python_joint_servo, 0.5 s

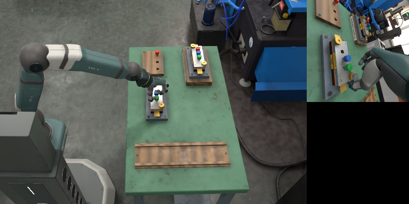R joints 73 14 109 19 -28, 223 -526 98, -25 -16 -95, 64 -77 -4, 20, tips 17 22 106, 17 71 107, 6 43 75. Torso joints 483. Base. Camera -611 -500 1171, 60 0 -80, 1 -100 1
arm.servo_j([1.266, 0.240, 1.905, 0.330, -0.497])
arm.gripper.move(0.020)
arm.move_thumb(0.017, 0.022, 0.106)
arm.move_index(0.017, 0.071, 0.107)
arm.move_middle(0.006, 0.043, 0.075)
torso.move(0.483)
base.move(0.000, 0.000, 0.000)

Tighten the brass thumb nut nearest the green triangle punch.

arm.servo_j([1.282, 0.255, 1.922, 0.293, -0.645])
arm.move_thumb(0.016, 0.022, 0.106)
arm.move_index(0.017, 0.072, 0.107)
arm.move_middle(0.006, 0.044, 0.075)
